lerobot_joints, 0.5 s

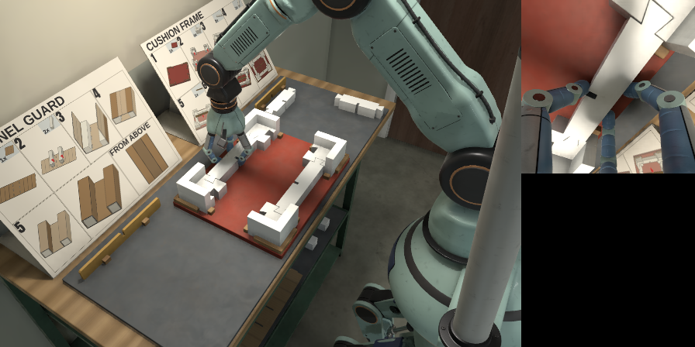R joints -1 33 96 -1 43 0, 503 5 53, -1 -1 -100, 100 2 -1, 43, tips 0 -34 147, 24 14 146, -23 14 146. Torso joints 255. Base. Camera -5 645 782, 39 -60 -70, -85 -53 -1
{"j1.pos": -0.7, "j2.pos": 32.5, "j3.pos": 96.3, "j4.pos": -0.7, "j5.pos": 43.0, "j6.pos": 0.1, "grip.pos": 30, "thumb_x.pos": 0.0, "thumb_y.pos": -33.5, "thumb_z.pos": 146.7, "index_x.pos": 23.9, "index_y.pos": 14.3, "index_z.pos": 146.2, "middle_x.pos": -23.0, "middle_y.pos": 14.2, "middle_z.pos": 146.2, "t1.pos": 255.0, "forward.pos": 0.0, "left.pos": 0.0, "turn_left.pos": 0.0}

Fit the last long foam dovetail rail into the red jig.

{"j1.pos": -0.7, "j2.pos": 32.2, "j3.pos": 96.4, "j4.pos": -0.7, "j5.pos": 43.1, "j6.pos": 0.1, "grip.pos": 38, "thumb_x.pos": 0.0, "thumb_y.pos": -41.4, "thumb_z.pos": 146.9, "index_x.pos": 32.3, "index_y.pos": 18.9, "index_z.pos": 146.2, "middle_x.pos": -31.5, "middle_y.pos": 18.9, "middle_z.pos": 146.2, "t1.pos": 255.0, "forward.pos": -0.1, "left.pos": 0.0, "turn_left.pos": 0.0}
